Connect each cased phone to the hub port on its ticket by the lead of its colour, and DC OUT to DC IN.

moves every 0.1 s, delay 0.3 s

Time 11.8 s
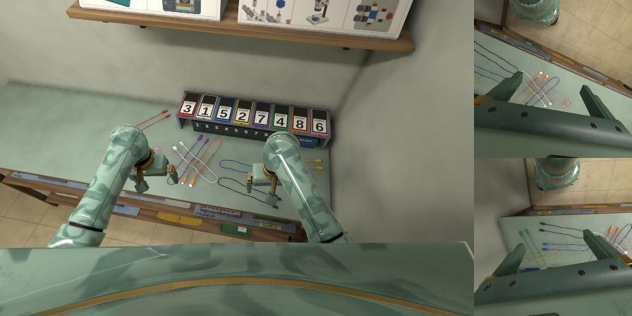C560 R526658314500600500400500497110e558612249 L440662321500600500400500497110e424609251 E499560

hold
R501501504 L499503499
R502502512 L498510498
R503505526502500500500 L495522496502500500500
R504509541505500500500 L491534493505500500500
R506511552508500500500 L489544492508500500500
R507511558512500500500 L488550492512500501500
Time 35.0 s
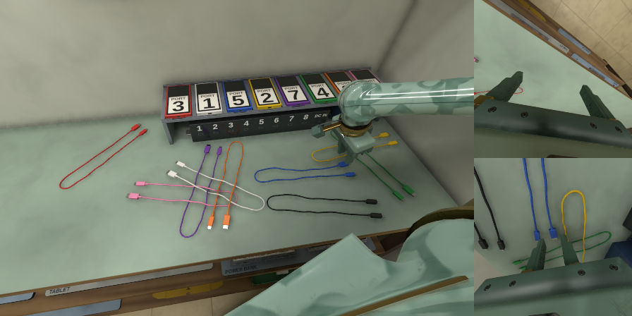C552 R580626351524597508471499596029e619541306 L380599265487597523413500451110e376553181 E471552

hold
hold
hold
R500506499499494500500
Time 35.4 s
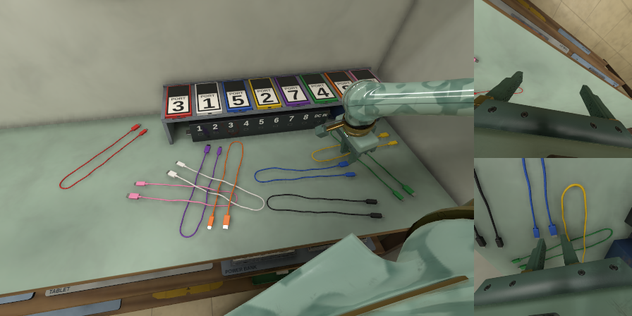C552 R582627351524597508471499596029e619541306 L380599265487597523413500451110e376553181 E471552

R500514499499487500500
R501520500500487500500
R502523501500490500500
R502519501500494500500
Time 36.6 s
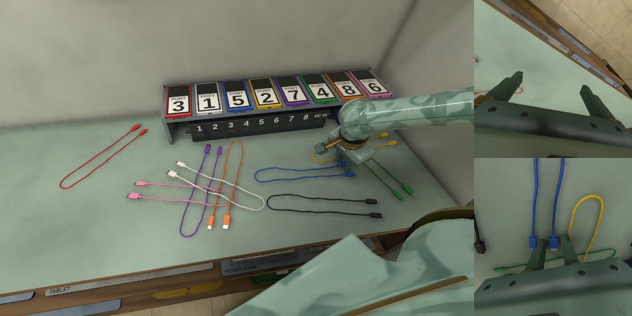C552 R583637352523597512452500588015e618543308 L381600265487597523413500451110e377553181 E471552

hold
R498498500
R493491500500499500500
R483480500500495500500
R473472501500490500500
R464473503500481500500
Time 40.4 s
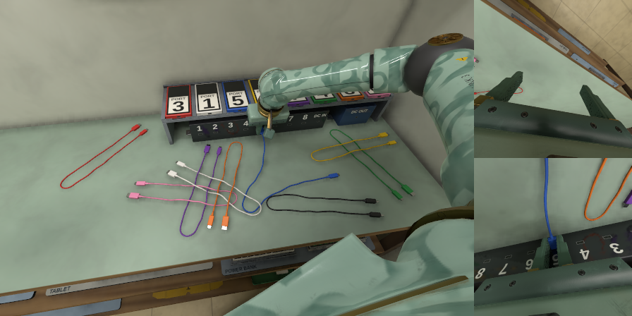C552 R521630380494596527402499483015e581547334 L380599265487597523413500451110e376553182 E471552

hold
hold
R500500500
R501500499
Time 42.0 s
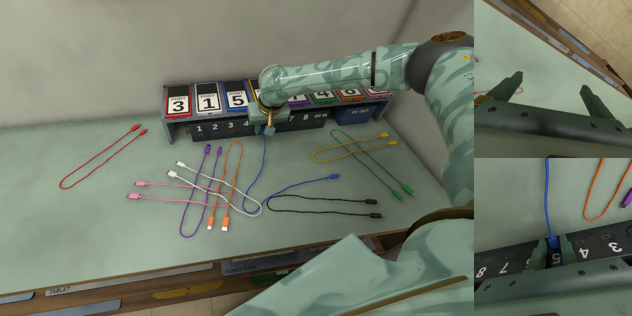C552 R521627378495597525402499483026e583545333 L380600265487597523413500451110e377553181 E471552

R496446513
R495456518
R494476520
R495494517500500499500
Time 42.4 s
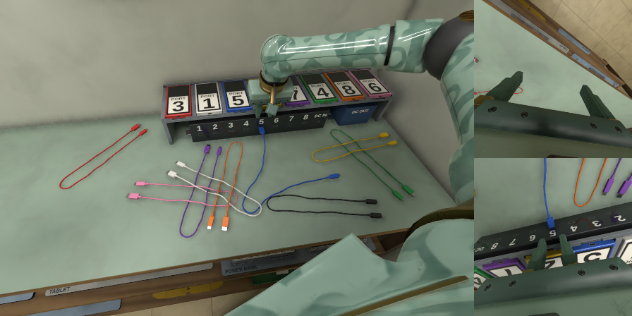C552 R520606381495597526402499483026e585536333 L381599265487597523413500451110e376553181 E471552

R497505510
R499508504
hold
hold
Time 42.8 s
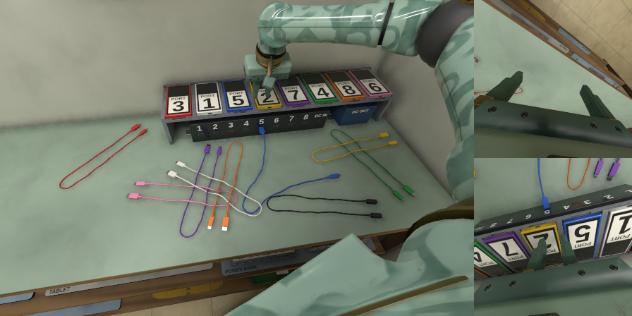C552 R518601388496597525402500483026e580535334 L381599265487597523413500451110e377553181 E471552

hold
B500502498
B502510493
B504521486
B506531479
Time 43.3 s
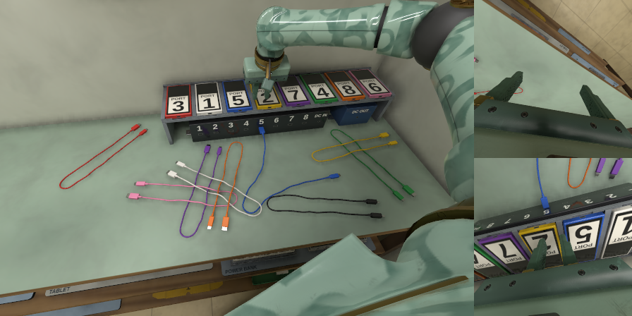C552 R518603389495597525402500483026e579535334 L380599265487597523413500451110e376553181 E471552

B507540473
B509548467
B511553463
B512557461
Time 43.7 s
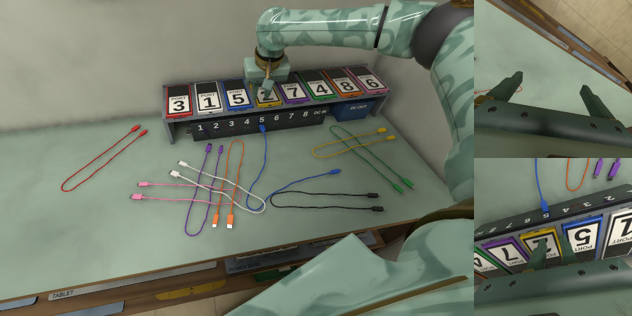C552 R518603389495597525402500483026e578535333 L380599265487597522413500451110e374553182 E471552

B512559460
B511559460
B511557461
B510552464
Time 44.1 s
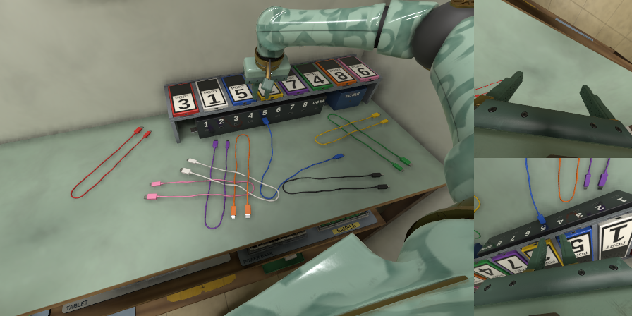C552 R518603389495597526402500483026e579535334 L381599265487597522413500451110e377553181 E471552

B509546468
B508539474
R502500500 B506530480
B503519487
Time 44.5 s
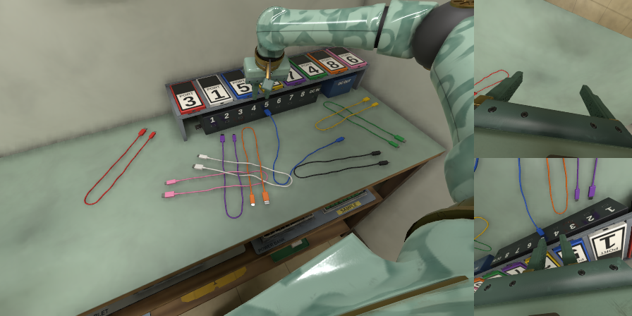C552 R518602389496597526402500483026e579535333 L381600265487597523413500451110e374553182 E471552

B501509494
hold
hold
hold
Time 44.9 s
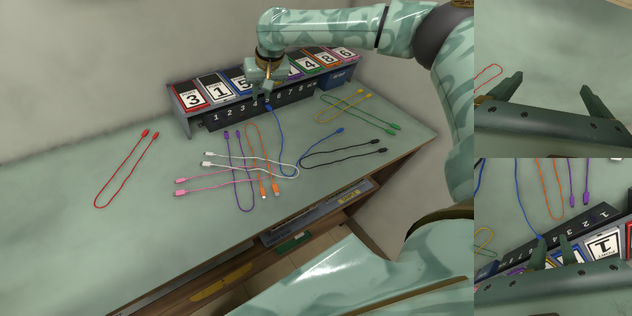C552 R518602389496597526402500483026e580535334 L381600265488597523413500451110e377553181 E471552

hold
R507500501500500500494
R518502503500499500491
R533505506499497500500
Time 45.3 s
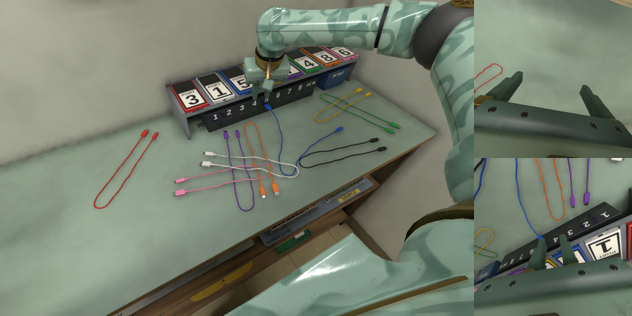C552 R518603389495597525402500483026e579535334 L381599265487597523413500451110e377553181 E471552

R545507508498495500500
R552509510497490499500
R556511511496485499500
R557514510496482498500
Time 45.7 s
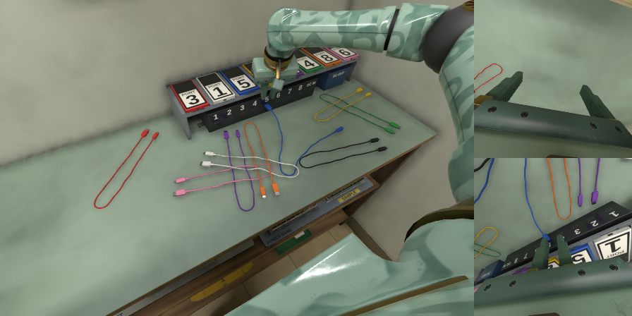C552 R528604391495597524402500479017e588537331 L381599265487597523413500451110e377553181 E471552

R556516510495480497500
R552521510495481497500
R547526510496483498500
R536528509498488498500
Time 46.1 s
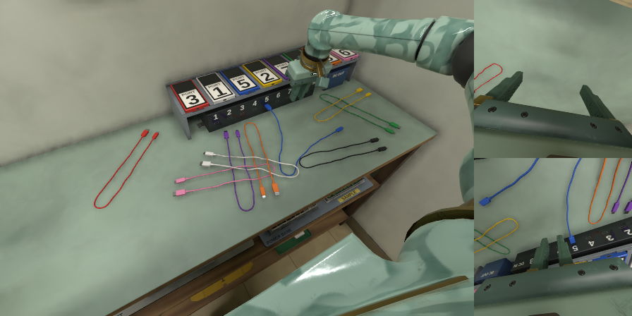C552 R553610396492598517410500457017e596541327 L380599265487597523413500451110e376553181 E471552

R524527507499494498500
R513520505500497499500
R504512502
R501505500
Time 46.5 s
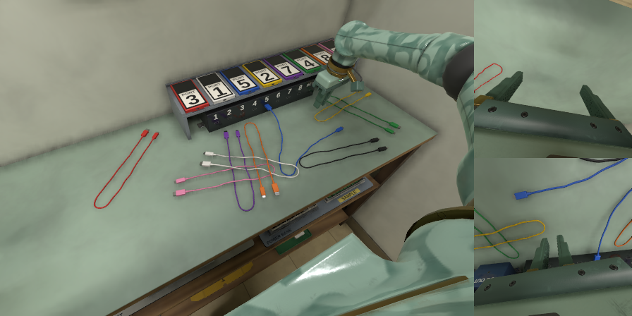C552 R572623401492599509421499438017e592548328 L380599265487597523413500451110e376553181 E471552

hold
hold
hold
hold
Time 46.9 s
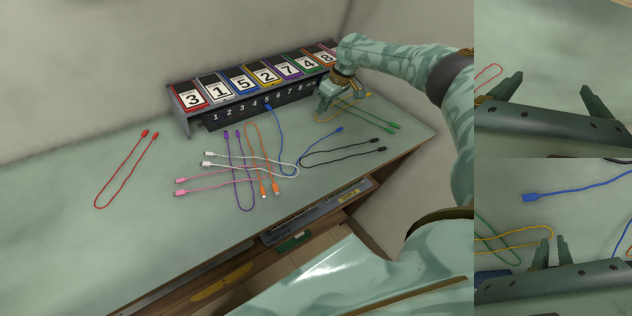C552 R573626401492599509422500438017e591550329 L380599265487597523413500451110e376553181 E471552

R499499500
hold
hold
R500499500
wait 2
R500503500500496500505e497499502
R501508501500491500514
R502515502500486500500
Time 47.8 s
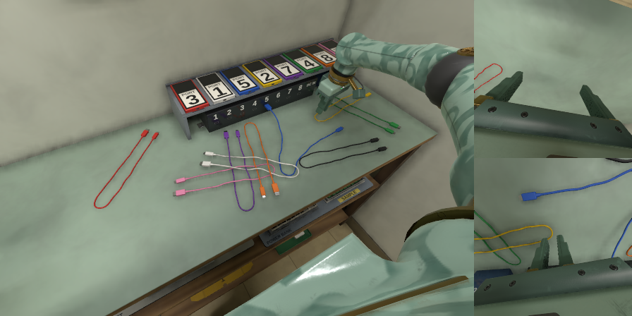C552 R573626402492599509422500438017e591550329 L381599265487597523413500451110e376553181 E471552

R501520502500484500500
R500520502501489500500
R499518501
R499512501500499499500
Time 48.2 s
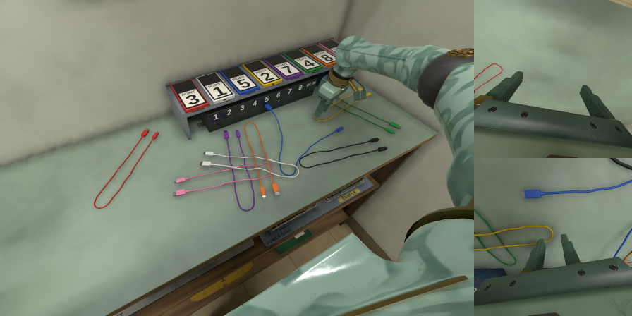C552 R573631402491599508433500426031e586553330 L381599265487597523413500451110e376553181 E471552

R500507501
hold
hold
R500503500500500500469
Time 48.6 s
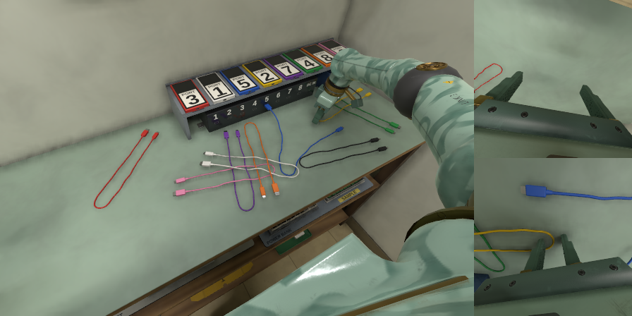C552 R573637403491599507438500421031e581557331 L381599265487597523413500451110e376553181 E471552

hold
hold
hold
hold
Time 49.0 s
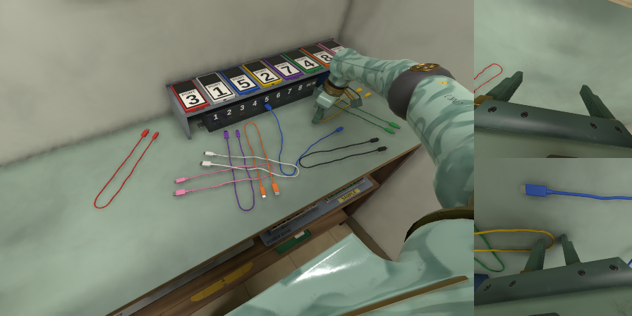C552 R573637403491599507438500421013e580558332 L381599265487597523413500451110e377553181 E471552

hold
R501500501501503500500
R501495501501506500500
R500486500500510500500
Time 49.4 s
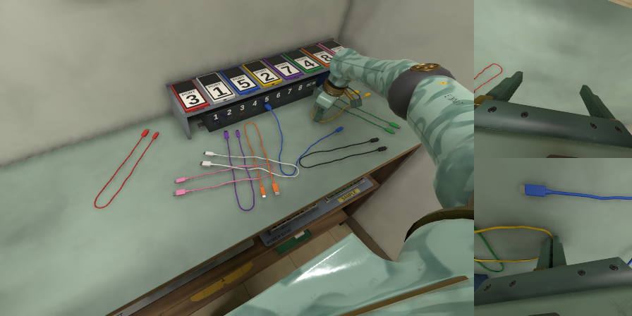C552 R573637403491599507438500421002e580558332 L381599265487597523413500451110e377553181 E471552

R500476498500513500500
R501468496500512501500
R503463496500509501500
R505460497499506500500e516477493
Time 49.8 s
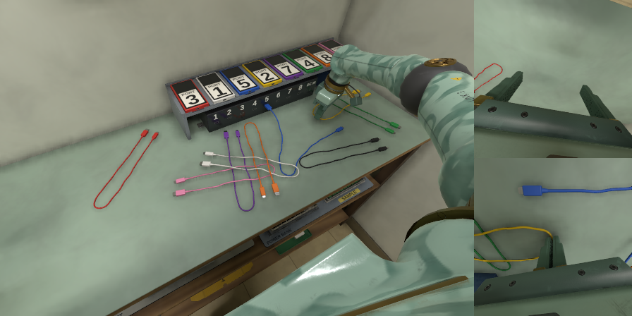C552 R573630403492599509426501432003e587553330 L381599265487597523413500451110e377553181 E471552

R506458496e514478494
R507456495e515480491
R510456494
R513456493
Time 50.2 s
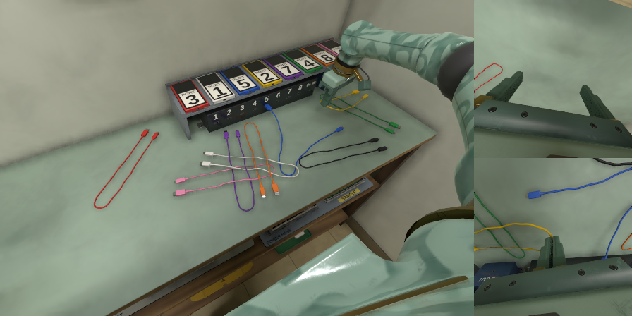C552 R575612401493599510421501438002e595543327 L381599265487597522413500451110e377553181 E471552

R514456492
R515455491
R515455491
R515454491500500500500
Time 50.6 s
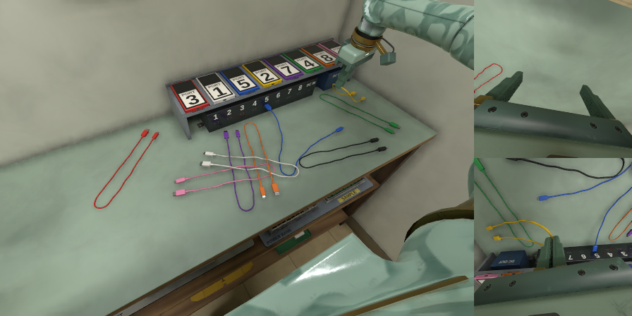C552 R580595399493599510422500438002e602537323 L380599265487597523413500451110e376553181 E471552

R514454492
R512454493
R511455493
R510459494
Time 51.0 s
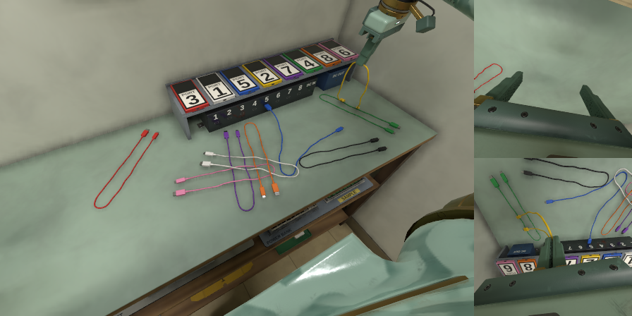C552 R587572395493599510421501438002e606532320 L380599265487597523413500451110e376553181 E471552

R508466495
R505476497
R504485498
R502492499
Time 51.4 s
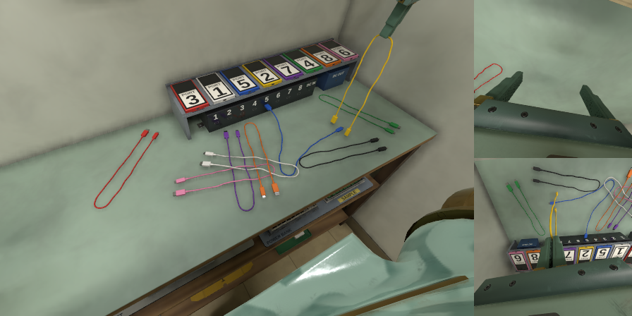C552 R591556393493599510421500438002e605526320 L380599265487597523413500451110e376553181 E471552

hold
hold
hold
hold
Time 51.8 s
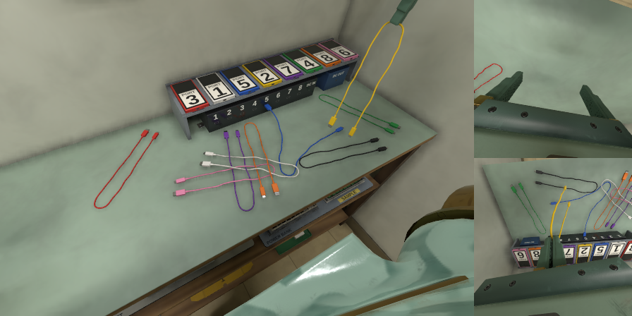C552 R592552392493599510421501438002e604525320 L380599265487597523413500451110e376553181 E471552

hold
hold
hold
hold
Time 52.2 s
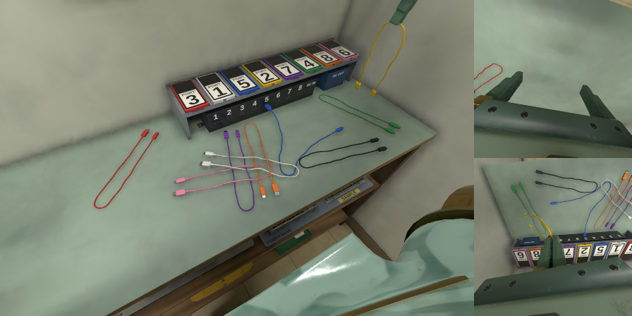C552 R592552392493599510421501438002e604525320 L380599265487597523413500451110e376553181 E471552

hold
hold
hold
hold
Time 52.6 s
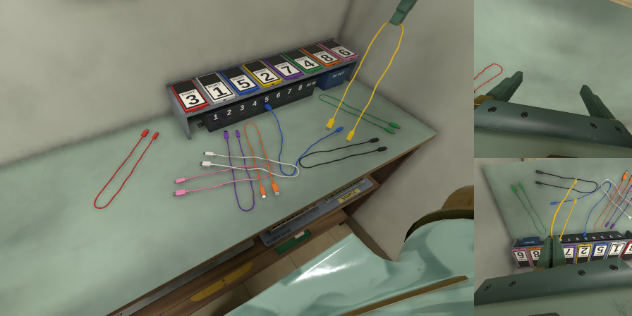C552 R592552392493599510421500438002e604525320 L380599265487597523413500451110e376553181 E471552

hold
hold
hold
hold
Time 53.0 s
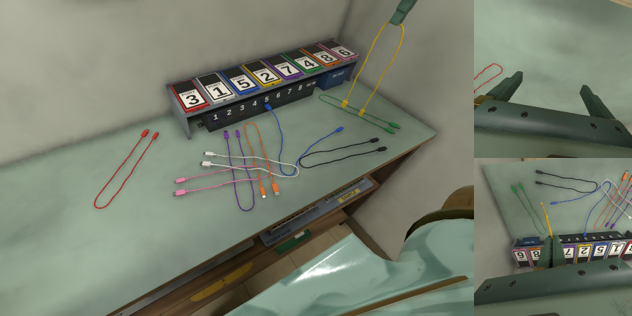C552 R592552392493599510421501438002e604525320 L380599265487597523413500451110e376553181 E471552

hold
hold
hold
hold
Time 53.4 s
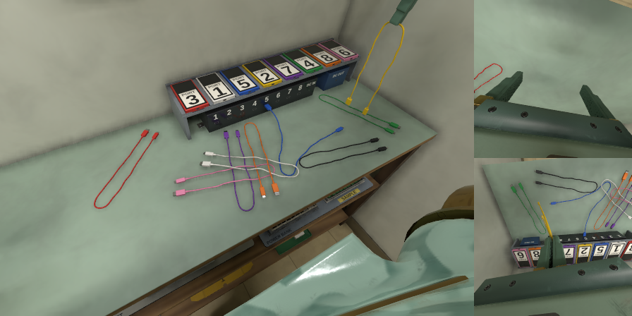C552 R592552392493599510421501438002e604525320 L380599265487597523413500451110e376553181 E471552

hold
hold
hold
hold
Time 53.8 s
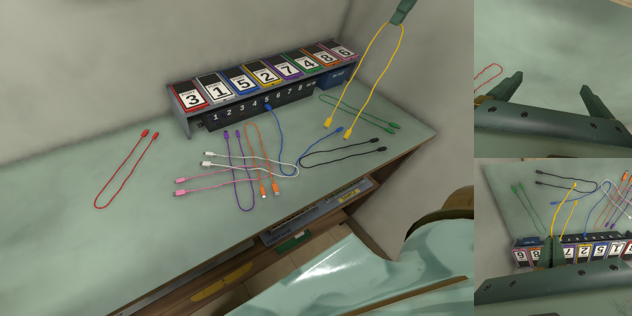C552 R592552392493599510421500438002e604525320 L380599265487597523413500451110e376553181 E471552

hold
hold
R495500495
R488500490
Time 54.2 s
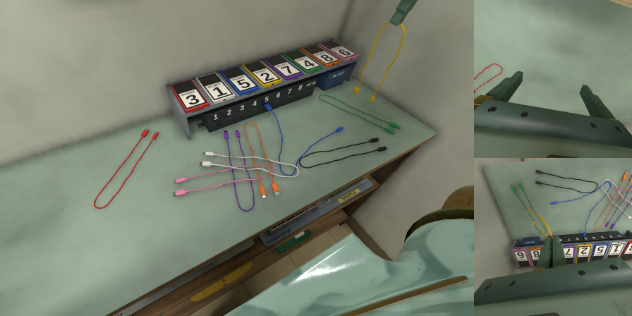C552 R592552392493599510421501438002e604525320 L380599265487597523413500451110e376553181 E471552

R478499483
R469499476500501501500
R461500470
R456501465499501501500
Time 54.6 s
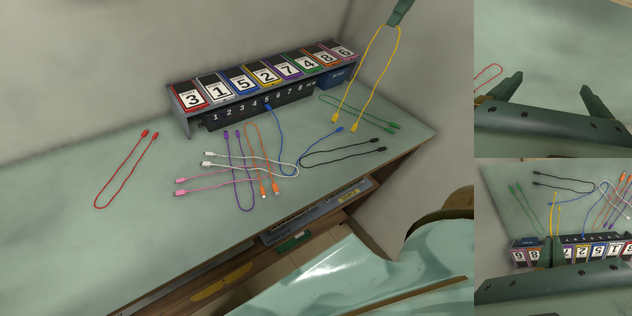C552 R585553387493599510421501438002e607526318 L380599265487597522413500451110e376553181 E471552

R453501464e504498495
R453500464e501495498
R453500464499501500500
R453501463
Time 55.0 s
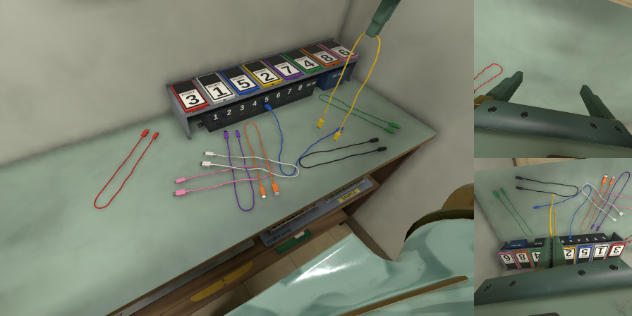C552 R568553373493599511420501440002e611527314 L380599265487597522413500451110e376553181 E471552

R453501464499501501500
R452500464
R452500464499501501500
R452500464
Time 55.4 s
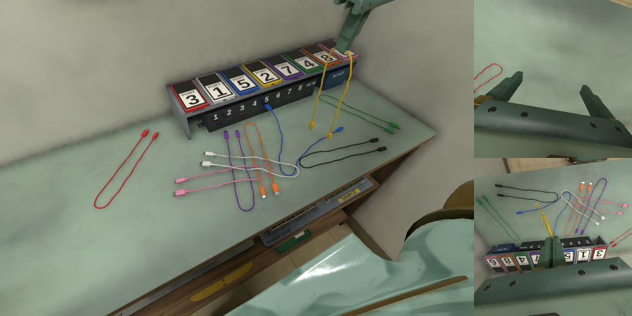C552 R548554357494599510419501441002e609525315 L380599265487597522413500451110e376553181 E471552

R452500464500501501500
R452500464e470478514
R453500464
R453500464499501500500
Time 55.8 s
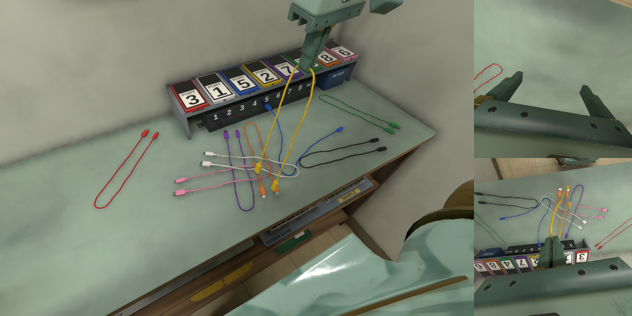C552 R528554341494599510418501442002e600518321 L380600265487597522413500451110e376553181 E471552

R452500464
R451500464500501501500
R452500463
R453501463499501501500
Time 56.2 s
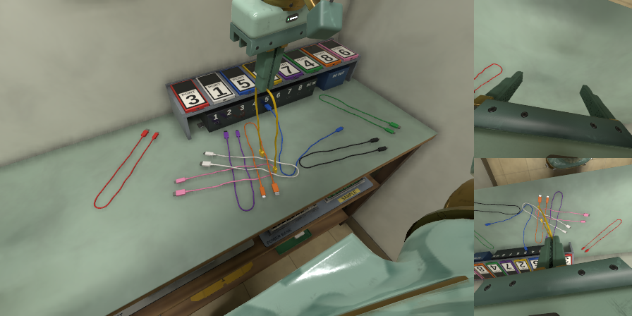C552 R507555325495599510418501443002e582507327 L381599265487597522413500451110e376553181 E471552

R453502464
R453505466500501501500
R456514469
R459523472
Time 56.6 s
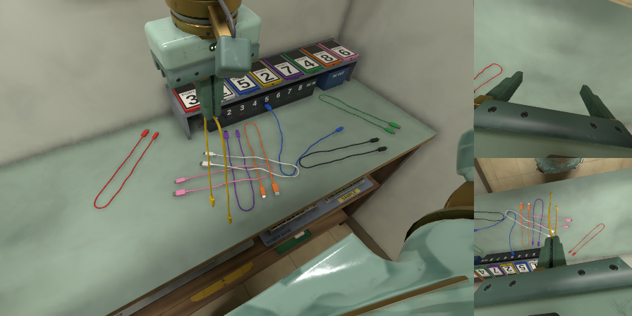C552 R487555309495599510417501445002e559498327 L381599265487597522413500451110e376553181 E471552

R463533477e452516499
R466540480e455523500
R467544481500501502500e457526498
R467546481
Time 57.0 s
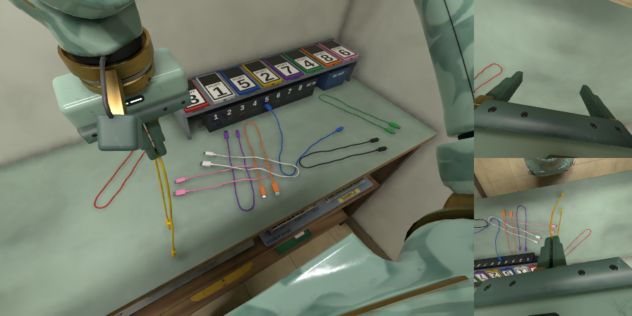C552 R468568295495599510416501445002e536499325 L381599265487597522413500451110e377553181 E471552

R467546481500500501500
R467546482
R467547482
R468546482
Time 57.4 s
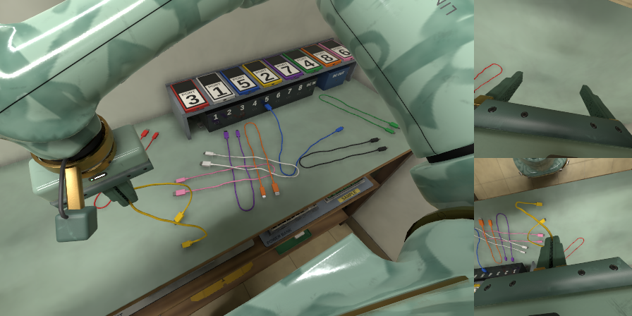C552 R456585288495599510416501446002e517511322 L381599265487597522413500451110e377553181 E471552

R469545482500500501500
R470546483
R474546486
R479544488e484544483
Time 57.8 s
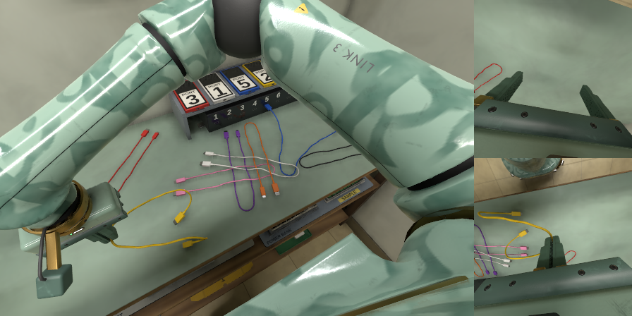C552 R441608279495599510416501446002e501526314 L381599265487597522413500451110e377553181 E471552

R485541491e491547487
R490538494e496544488
R493532497e500537490
R496524498e502531492
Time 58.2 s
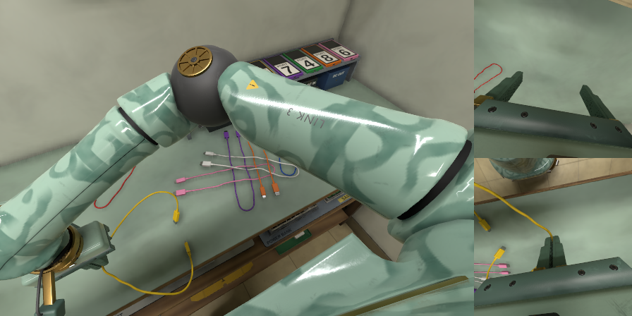C552 R433625274495599510416501446002e493544306 L381599265487597523413500451110e377553181 E471552

R498516499e503522496
R500508500500500500540e502513498
R500501500500500500540
R500496500500500501540
